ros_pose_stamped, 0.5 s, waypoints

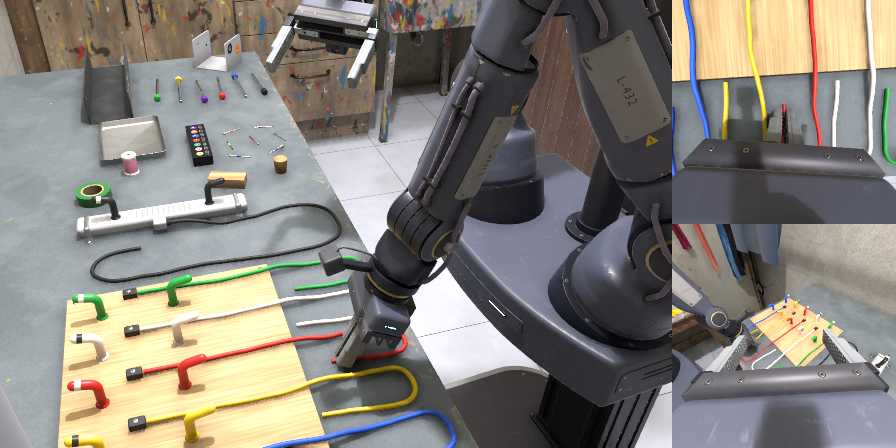R 353 -204 311, 62 66 -41, 74 -67 4, 110. L 399 46 15, 39 -9 -92, -22 -97 0, 5. Camera 624 584 639, -30 -76 -58, -93 36 0
right_pose: {position: {x: 0.3530, y: -0.2035, z: 0.3112}, orientation: {x: -0.765, y: -0.348, z: -0.501, w: 0.205}}
right_gripper: {position: 0.1100}
left_pose: {position: {x: 0.3989, y: 0.0455, z: 0.0150}, orientation: {x: 0.973, y: -0.110, z: 0.204, w: 0.024}}
left_gripper: {position: 0.0053}

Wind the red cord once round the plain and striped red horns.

right_pose: {position: {x: 0.3528, y: -0.2036, z: 0.3113}, orientation: {x: -0.765, y: -0.348, z: -0.501, w: 0.204}}
left_pose: {position: {x: 0.4516, y: 0.0554, z: 0.0627}, orientation: {x: 0.972, y: -0.098, z: 0.213, w: 0.009}}
left_gripper: {position: 0.0000}
